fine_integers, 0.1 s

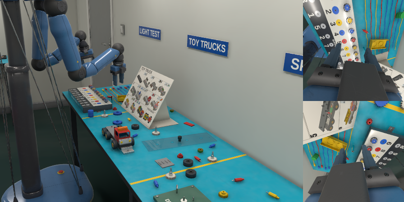R 465 -29 168, 5 17 -98, -91 -41 -12, 44. L 350 215 226, 24 0 -97, 91 -36 23, 65. Base. Camera -191 -1847 668, 42 85 -31, 90 -44 1
46471,-2902,16769,-24987,16026,725,4449,35015,21478,22569,24610,16972,3033,6507,0,0,0

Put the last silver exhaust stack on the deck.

46873,1267,13551,-25165,16951,649,4449,35016,21481,22564,24606,16967,3025,6507,-5,24,3
